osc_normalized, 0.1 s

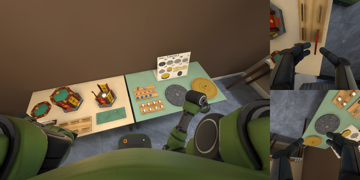R 314 -452 1160, 30 -30 -91, 70 71 0, 61, tips 0 -40 145, 12 38 147, -12 38 147. L 222 692 994, 10 2 -99, -98 -17 -10, 24, tips 0 21 145, 12 -20 146, -12 -20 147. Base. Head -3 60. Camera 98 -2 1823, 50 -3 -87, -5 -100 0

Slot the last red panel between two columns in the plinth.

[0.000, 0.000, 0.000, 0.000, 0.000, 0.000, 0.03, 0.000, 0.000, 0.000, 0.000, 0.000, 0.000, 0.000, 0.000, 0.000, 0.000, -0.001, -0.084, -0.001, 0.002, 0.014, 0.76, 0.000, 0.000, 0.000, 0.000, 0.006, 0.000, 0.000, 0.000, 0.000, 0.000, 0.000, 0.000, 0.000, 0.000]
